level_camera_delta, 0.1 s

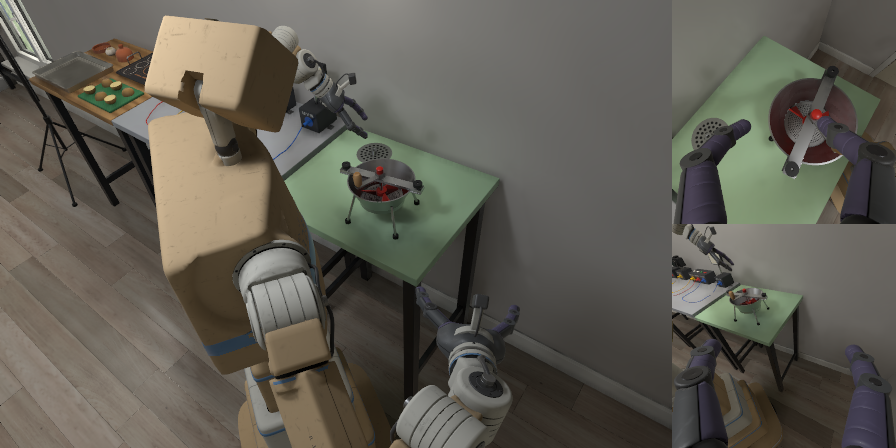R 142 659 463, 16 40 90, 97 12 -23, 126, tips 0 -74 146, 0 74 147. L -4 763 1150, 62 78 -3, -4 0 -100, 69, tips 0 43 146, 0 -43 147. Base. Camera 1046, -7 70 71, 99 10 0

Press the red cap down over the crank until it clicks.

R500500500500500500500 L493486515500500501501t500500500i500500500 B500500500
